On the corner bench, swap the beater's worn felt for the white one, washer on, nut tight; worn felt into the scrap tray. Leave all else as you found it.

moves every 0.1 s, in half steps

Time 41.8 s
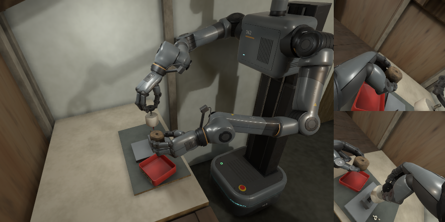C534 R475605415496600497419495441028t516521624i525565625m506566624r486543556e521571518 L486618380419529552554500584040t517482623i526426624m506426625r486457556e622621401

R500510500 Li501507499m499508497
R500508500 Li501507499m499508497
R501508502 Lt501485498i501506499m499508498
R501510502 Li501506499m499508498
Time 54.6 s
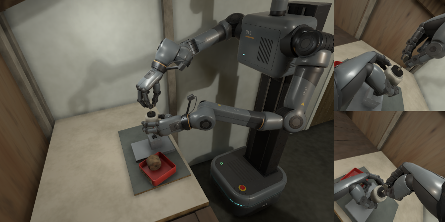C534 R476602415496600497419495441004t516532624i524551624m506556624r486543556e524578515 L477621413432529567570500571064t517494624i527413625m506413625r487460567e615623408

hold
hold
hold
R501502502
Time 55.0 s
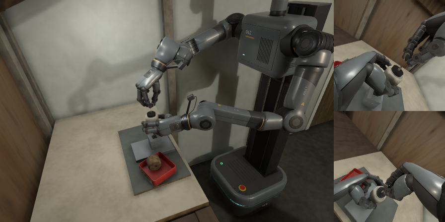C534 R476601415496600497419495442004t516532624i524551624m506556624r486543556e524578515 L477621413432529567570500571064t517494624i527413625m506413625r487460567e615623408

R501506502500498500500
R500510500
R500510500
R502510499
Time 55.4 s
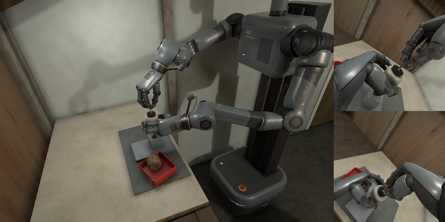C534 R476603415496600497420495441004t516532624i524551624m506556624r486543556e524578516 L477621413432529567570500571064t517494624i527413625m506413625r487460567e615623408

R502510499
R500510500
R500508500
R500508500
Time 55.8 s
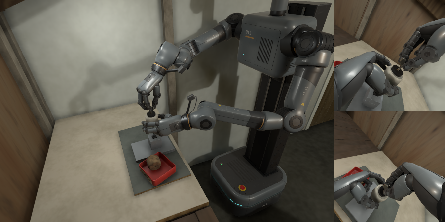C534 R476605415496600497420495441004t516532624i524551624m506556624r486543556e524579516 L477621413432529567570500571064t517494624i527413625m506413625r487460567e615623408

R500508500
R500506500
R501508502
R500500500
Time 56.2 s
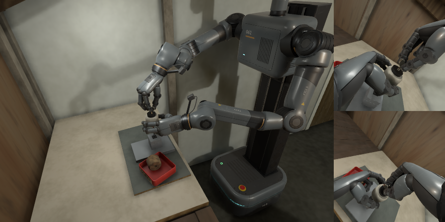C534 R476606415496600496420494441004t516532624i524551624m506556624r486543556e524580516 L477621413432529567570500571064t517494624i527413625m506413625r487460567e615623408

hold
hold
hold
hold
hold
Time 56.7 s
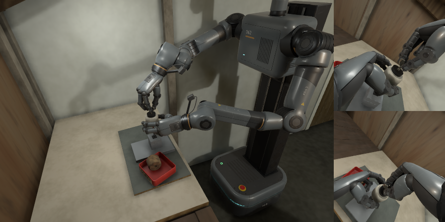C534 R476606415496600497420495441004t516532624i524551624m506556624r486543556e524580516 L477621413432529567570500571064t517494624i527413625m506413625r487460567e615623408

hold
R500498500
R500496500
R502496499
hold
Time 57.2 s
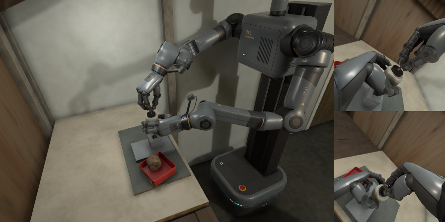C534 R476605415496600497420495441004t516532624i524551624m506556624r486543556e524580516 L477621413432529567570500571064t517494624i527413625m506413625r487460567e615623408

R502500499
R500504500
R500506500
R500506500
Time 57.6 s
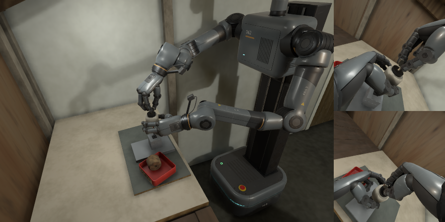C534 R476606415496600497420495441004t516532624i524551624m506556624r486543556e524580515 L477621413432529567570500571064t517494624i527413625m506413625r487460567e615623408

R500506500
R500506500
R500506500t501522493i499491497
R500506500
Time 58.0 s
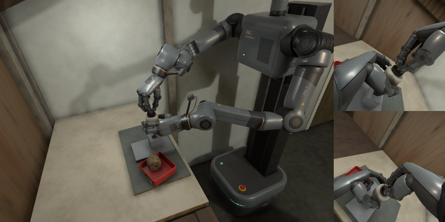C534 R476608415496600497420495441005t516533624i524552625m506556624r486543556e525580516 L477621413432529567570500571064t517494624i527413625m506413625r487460567e615623408

R500506500
R500506500
R500508500
R500500500
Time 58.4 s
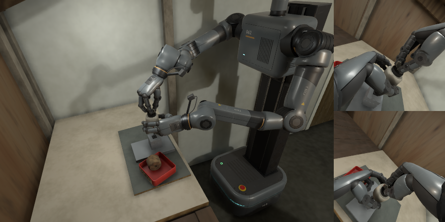C534 R476608414496600496420494441005t516533624i524551625m506556624r486543556e525581516 L477621413432529567570500571064t517494624i527413625m506413625r487460567e615623408

hold
hold
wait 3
Rt501514496i500494498m500492497 Lt500497500i500504500m500504500
Rt500503499i500498499m500498499 Lt500496500i500505500m500505500
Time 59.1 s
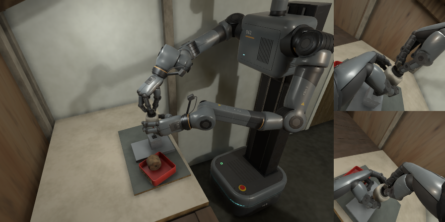C534 R476608415496600497420495441005t516533624i524552625m506556625r486543556e525581515 L477621413432529567570500571062t517493624i527414625m506414625r487460567e615623408

Rt500499500i500501500m500501500 Lt500496500i500505500m500505500
Rt500499500i500502500m500501500 Lt500496500i500505500m500505500
Rt500499500i500502500m500502500 Lt500496500i500505500m500505500
Rt500498500i500503500m500502500 Lt500501500i500505500m500505500
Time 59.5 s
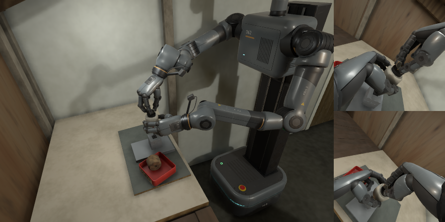C534 R476608415496600497420495441009t515531624i524554625m506559625r486543556e525581516 L477621413432529567570500571052t517489624i527421625m506420625r487460567e615623408

Rt501494499i501510499m500507499r500499502 Li500505500m500505500
Rt501490499i502518499m500512499r500499505 Li500505500m500501500
Rt501487500i502517500m500515500r500499505 Li500505500m500499500
Rt501486500i502518500m500516500r500499505 Lt501495500i500501500m500502500
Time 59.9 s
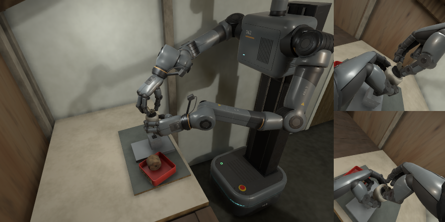C534 R476608415496600497420495441032t516521624i526569624m506570624r487542560e525581516 L477621413432529567570500571051t516492624i526425625m506423625r487460567e615623408

Rt500492500m500510500r500499505 Lt501487499i500504499m500506498r500500498
Rm500505500r500499504 Lt501480498i499507499m500510498r500500497
Ri500502500r500499503 Lt501481498i499509499
Lt501480498i499511498m500510498r500500497
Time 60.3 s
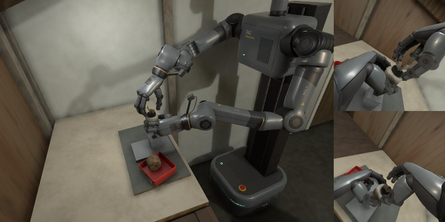C534 R476608415496600497420495441050t516513624i527580624m506580624r487541566e525581516 L477621413432529567570500571045t517487623i526425625m506425624r487460564e615623408

Li499511498m500511498r500500497
Lr500500497
R500498500 Lt501482497r500500497
hold
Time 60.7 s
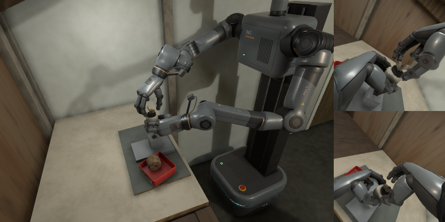C534 R476608414496600497420495441050t516513624i527580624m506580625r487540566e525581516 L477621413432529567570500571040t517485624i526428625m506428625r487460560e615623408

R500498500501500502500 Lr500499497
R498496501496502506500
R496494502492502511500
R495494503490500512500 Lr500499499
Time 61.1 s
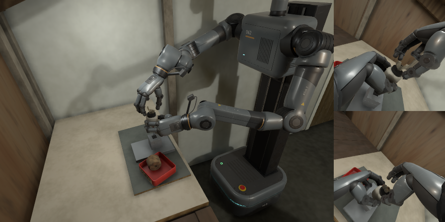C534 R476607414491599494419489442050t516513624i527580624m506580625r487540566e525582517 L477621413432529567570500571038t517483623i526429624m506429624r487459558e615623408

R495496503490500512500
R496496502491500513500
R496496502492500511500
R498498501496500506500
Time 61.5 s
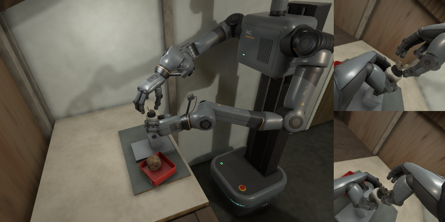C534 R474606415482598487421478443050t516513624i527580624m506580625r487540566e525585521 L477621413432529567570500571037t517483623i526429624m506429624r487458557e615623408

hold
hold
hold
hold
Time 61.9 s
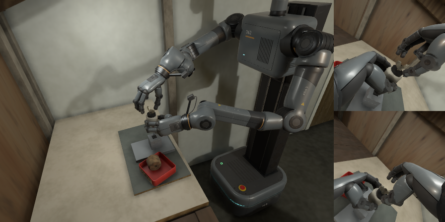C534 R474606415481597487421477443050t516513624i527580624m506580625r487540566e525585521 L477621413432529567570500571037t517483623i526429624m506429624r487458557e615623408

R502500486
R505500469
R500500460
R491500460
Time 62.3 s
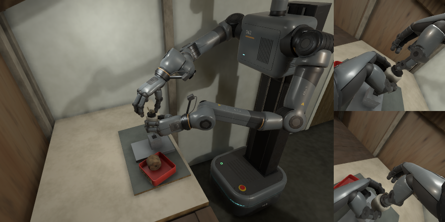C534 R474606408482597487421478443051t516512624i527580624m506580625r487540566e526583515 L477621413432529567570500571037t517482623i526429624m506429624r487458557e615623408

R470498466
R453500477t501502500
R447500506
R452498537t501504500
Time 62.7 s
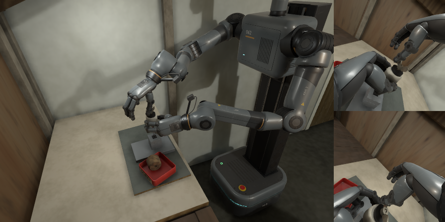C534 R465606406482598488421478442052t518512624i527580624m506580625r487540566e527579509 L477621413432529567570500571036t517482623i526429624m506429624r487458557e615623408

R477500561e483510555
R511500566t499503500e485520572
R544502548
R563502514t498498500
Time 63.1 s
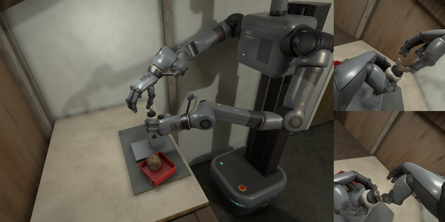C534 R469606417481597487421477443046t517517624i527580624m506580625r487540566e524583521 L477621413432530567570500571036t516483623i526430624m506429624r487458557e615623408

R559502475t499497500
R540502446t499496500
R504500436t500496500
R472500443t502497500
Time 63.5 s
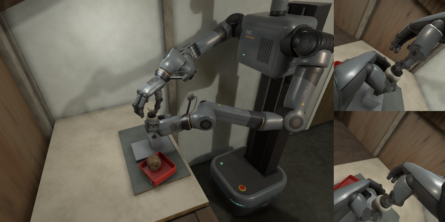C534 R475606408481597487421478442051t514512623i527580624m506580625r487540566e526583514 L477621413432529567570500571036t516482623i526430624m506429624r487458557e615623408

R447500470
R437500504t502502500
R451498540t501504500
R477498565e481510561
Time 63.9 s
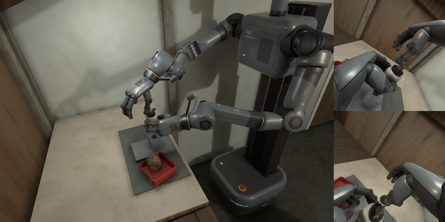C534 R463606409482597487421478443051t519513624i527580624m506580625r487540566e526580511 L477621413432529567570500571036t517482623i526429624m506429624r487458557e615623408

R514500564t499503500
R545502547t498501500
R563502509t498499500
R561502474t499498500
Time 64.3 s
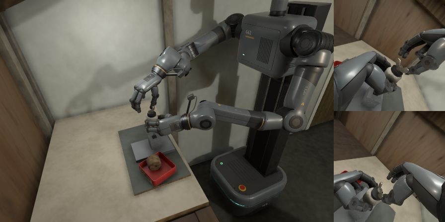C534 R472606416481597487421477443047t516516623i527580624m506580625r487540566e524584522 L477621413432530567570500571036t516483623i526430624m506430624r487458557e615623408

R536502446t499497500
R506500435t500497500
R471500445499500498500t502498500
R445500469
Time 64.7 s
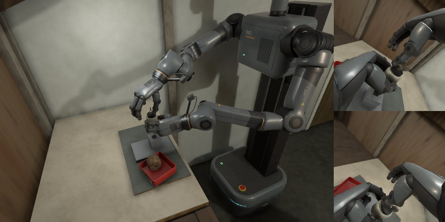C534 R471606404482598487421478442053t516511623i527580624m506580625r487540566e527582511 L477621413432529567570500571036t517482623i526429624m506429624r487458557e615623408

R440498510t502502500
R450498543t501503500e486494529 Lt500486498m500507497r500499499
R478500564e483510560
R515500566t499502500e486524572
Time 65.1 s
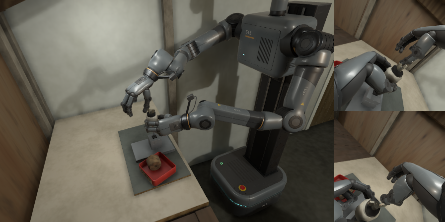C534 R464606413482597487421478443048t519515623i527580624m506580625r487540566e525580515 L477621413432529567570500571036t516483623i526430624m506430624r486457556e615623408

R545502542t498500500
R563502509
R557502472t498498500
R538502446t499497500
